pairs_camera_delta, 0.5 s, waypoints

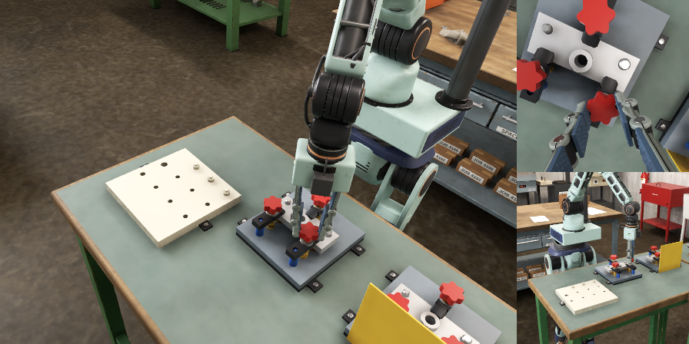R 98 105 776, -6 76 64, 99 14 -7, 34. Base. Camera 1543, 7 -76 -65

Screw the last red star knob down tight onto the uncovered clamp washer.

position x=-1 y=+1 z=+1 rotation rx=+0.4 ry=-5.7 rz=-4.7 grip=+19
